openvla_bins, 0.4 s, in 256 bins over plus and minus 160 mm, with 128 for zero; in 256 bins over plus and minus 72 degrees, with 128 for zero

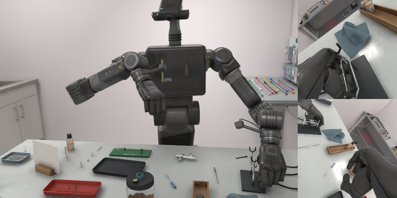R 29 70 954, 7 98 19, 46 14 -88, 4, tips 17 33 107, 18 61 108, 6 44 74, -10 40 66, -21 39 59. L 360 279 867, -8 97 21, 23 -19 95, 2, tips 18 -34 106, 18 -59 108, 6 -44 74, -10 -40 66, -21 -40 59. Base. Camera 502, -4 -97 -24

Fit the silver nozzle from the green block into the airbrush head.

128 128 128 128 128 128 11 128 128 128 128 128 128 128 128 128 128 128 128 128 128 128 127 130 129 127 128 129 7 128 128 128 128 128 128 128 128 128 128 128 128 128 128 128 128 128 128
